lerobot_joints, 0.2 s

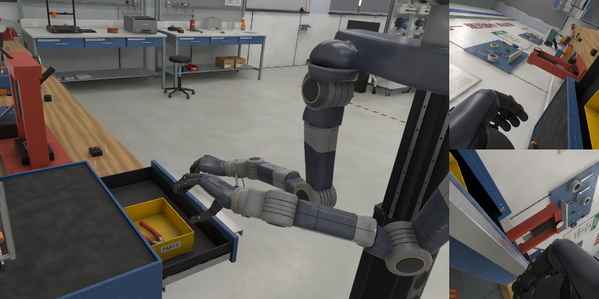R joints 98 -3 -1 78 87 -46 -119, 196 -637 64, 27 -64 -72, 70 -38 60, 0, tips 14 39 124, 22 49 125, 4 50 125, -12 51 122, -28 53 109. L joints -73 26 37 82 39 -37 -79, 436 -270 234, 52 -52 -67, 1 80 -61, 60, tips 15 -9 125, 21 -84 126, 4 -84 125, -12 -85 122, -28 -87 109. Torso joints 737. Camera 837 382 729, -55 -73 -41, -82 57 8
{"right_j1.pos": 98.0, "right_j2.pos": -2.5, "right_j3.pos": -1.3, "right_j4.pos": 78.0, "right_j5.pos": 86.9, "right_j6.pos": -46.1, "right_j7.pos": -119.1, "right_grip.pos": 0, "right_thumb_x.pos": 14.3, "right_thumb_y.pos": 39.3, "right_thumb_z.pos": 124.0, "right_index_x.pos": 21.6, "right_index_y.pos": 48.6, "right_index_z.pos": 125.0, "right_middle_x.pos": 4.3, "right_middle_y.pos": 49.8, "right_middle_z.pos": 124.8, "right_ring_x.pos": -12.5, "right_ring_y.pos": 50.7, "right_ring_z.pos": 121.6, "right_little_x.pos": -27.6, "right_little_y.pos": 52.5, "right_little_z.pos": 109.4, "left_j1.pos": -73.4, "left_j2.pos": 25.5, "left_j3.pos": 37.4, "left_j4.pos": 82.2, "left_j5.pos": 38.8, "left_j6.pos": -37.2, "left_j7.pos": -79.0, "left_grip.pos": 63, "left_thumb_x.pos": 15.1, "left_thumb_y.pos": -8.9, "left_thumb_z.pos": 124.5, "left_index_x.pos": 20.6, "left_index_y.pos": -84.2, "left_index_z.pos": 125.5, "left_middle_x.pos": 3.8, "left_middle_y.pos": -84.2, "left_middle_z.pos": 125.1, "left_ring_x.pos": -12.5, "left_ring_y.pos": -84.7, "left_ring_z.pos": 122.0, "left_little_x.pos": -27.7, "left_little_y.pos": -87.0, "left_little_z.pos": 109.5, "t1.pos": 737.5}

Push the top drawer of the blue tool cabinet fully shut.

{"right_j1.pos": 96.5, "right_j2.pos": -2.6, "right_j3.pos": -2.5, "right_j4.pos": 78.0, "right_j5.pos": 87.4, "right_j6.pos": -43.5, "right_j7.pos": -118.9, "right_grip.pos": 0, "right_thumb_x.pos": 15.2, "right_thumb_y.pos": 43.5, "right_thumb_z.pos": 122.7, "right_index_x.pos": 21.7, "right_index_y.pos": 49.7, "right_index_z.pos": 125.0, "right_middle_x.pos": 4.3, "right_middle_y.pos": 49.5, "right_middle_z.pos": 124.7, "right_ring_x.pos": -12.5, "right_ring_y.pos": 50.6, "right_ring_z.pos": 121.6, "right_little_x.pos": -27.5, "right_little_y.pos": 52.5, "right_little_z.pos": 109.4, "left_j1.pos": -73.4, "left_j2.pos": 25.5, "left_j3.pos": 37.4, "left_j4.pos": 82.2, "left_j5.pos": 38.8, "left_j6.pos": -37.2, "left_j7.pos": -79.0, "left_grip.pos": 63, "left_thumb_x.pos": 15.2, "left_thumb_y.pos": -8.9, "left_thumb_z.pos": 124.5, "left_index_x.pos": 20.6, "left_index_y.pos": -84.4, "left_index_z.pos": 125.5, "left_middle_x.pos": 3.8, "left_middle_y.pos": -84.2, "left_middle_z.pos": 125.1, "left_ring_x.pos": -12.5, "left_ring_y.pos": -84.9, "left_ring_z.pos": 122.0, "left_little_x.pos": -27.6, "left_little_y.pos": -86.9, "left_little_z.pos": 109.5, "t1.pos": 737.5}
